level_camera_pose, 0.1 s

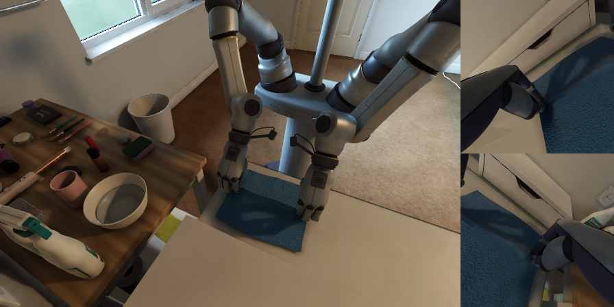R -10 583 405, -1 100 -3, -43 -3 -90, 0, tips 16 42 137, 23 56 138, 5 54 139, -12 52 134. L 175 585 320, -1 100 -4, 38 4 92, 0, tips 18 -41 137, 23 -55 138, 6 -53 139, -12 -53 134. Camera 1358, -3 73 69, 100 5 0
R497646351499600497457497410000t500500500i500500500m500500500r500500500 L544646330499600496538504592000t500500500i500500500m500500500r500500500

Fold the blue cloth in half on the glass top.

R497635350498600496455495411000t503531486i499482491m500489494 L543635327498600495541506591000t502471487i498519492m500510494r500499500
